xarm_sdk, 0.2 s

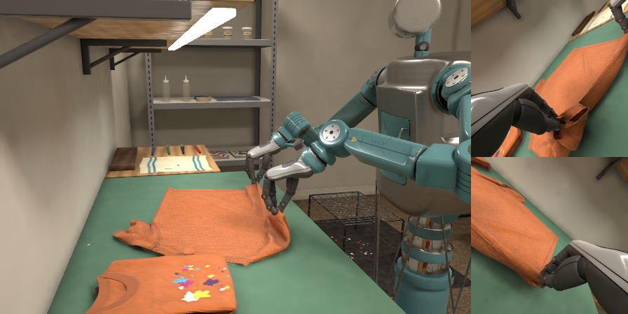R 548 -86 44, 15 0 -99, 99 1 15, 0, tips 15 40 125, 22 51 126, 4 45 123. L 519 253 77, 15 -3 -99, -97 20 -15, 0, tips 16 -37 126, 21 -50 126, 8 -48 126. Base. Camera 628 1109 414, -1 -97 -24, -100 1 0
right.set_servo_cartesian([547.6, -85.5, 43.7, 171.3, -0.1, 90.5])
right.set_gripper_position(0)
right.move_thumb(15.3, 40.1, 125.3)
right.move_index(22.2, 51.4, 126.0)
right.move_middle(3.7, 44.8, 123.2)
left.set_servo_cartesian([518.8, 252.7, 77.2, -171.3, 0.0, -101.4])
left.set_gripper_position(0)
left.move_thumb(15.9, -37.1, 125.9)
left.move_index(20.8, -50.3, 125.6)
left.move_middle(7.5, -48.3, 126.1)
base.move(0.0, 0.0, 0.0)

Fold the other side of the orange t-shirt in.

right.set_servo_cartesian([556.5, -86.2, 44.4, 169.8, -0.1, 90.5])
right.move_thumb(19.4, 72.7, 108.6)
right.move_index(18.8, 27.8, 114.5)
right.move_middle(4.7, 39.8, 119.6)
left.set_servo_cartesian([536.8, 252.5, 79.0, -169.7, -0.1, -95.9])
left.move_thumb(19.2, -73.6, 109.0)
left.move_index(19.2, -29.7, 115.7)
left.move_middle(4.8, -37.7, 119.7)
base.move(0.0, -0.1, 0.0)
